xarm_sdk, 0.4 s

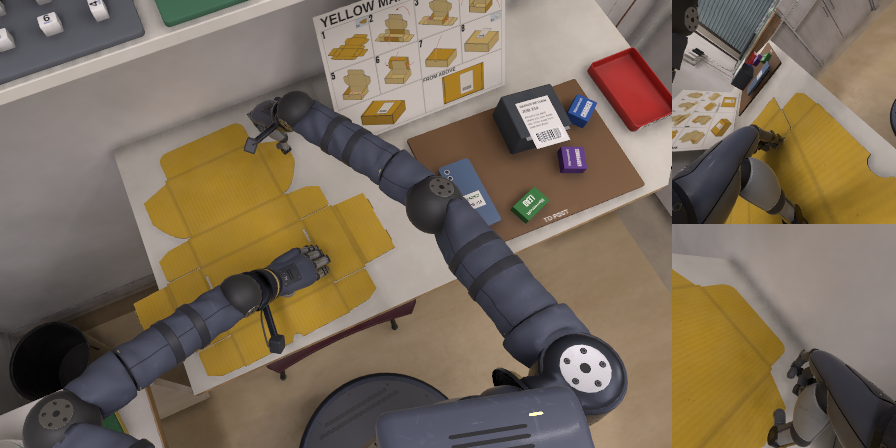R 761 -91 888, -8 -2 -100, 97 23 -9, 29, tips 16 16 107, 16 78 108, 6 43 74, -10 40 66, -21 39 60. L 453 5 872, 22 -5 -97, 4 100 -4, 96, tips 12 16 121, 20 -105 124, 3 -106 125, -13 -107 122, -28 -104 102. Base. Camera 173 81 1945, 31 -18 -94, -49 -87 0
right.set_servo_cartesian([761.4, -91.3, 888.0, -175.1, 0.1, 103.3])
right.set_gripper_position(257)
right.move_thumb(15.6, 16.3, 107.1)
right.move_index(16.0, 77.6, 107.5)
right.move_middle(6.3, 43.2, 74.2)
right.move_ring(-10.0, 40.1, 66.0)
right.move_little(-21.4, 39.2, 59.6)
left.set_servo_cartesian([453.5, 5.3, 872.1, -177.7, 12.9, 178.2])
left.set_gripper_position(850)
left.move_thumb(12.2, 16.3, 121.2)
left.move_index(20.5, -105.4, 124.3)
left.move_middle(3.4, -105.8, 124.6)
left.move_ring(-12.5, -106.9, 121.6)
left.move_little(-28.1, -104.4, 102.2)
base.move(0.0, 0.0, 0.0)

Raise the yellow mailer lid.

right.set_servo_cartesian([767.6, -92.2, 868.7, -174.9, 0.0, 103.3])
right.move_thumb(15.6, 16.1, 107.1)
right.move_index(15.8, 77.0, 108.0)
right.move_middle(6.3, 43.2, 74.3)
right.move_ring(-10.0, 40.4, 65.8)
right.move_little(-21.2, 39.3, 59.7)
left.set_servo_cartesian([454.6, 9.1, 855.6, -177.4, 11.9, 178.1])
left.set_gripper_position(809)
left.move_thumb(18.7, 6.8, 124.1)
left.move_index(21.1, -105.7, 124.2)
left.move_middle(4.0, -106.2, 125.3)
base.move(0.1, 0.0, 0.0)
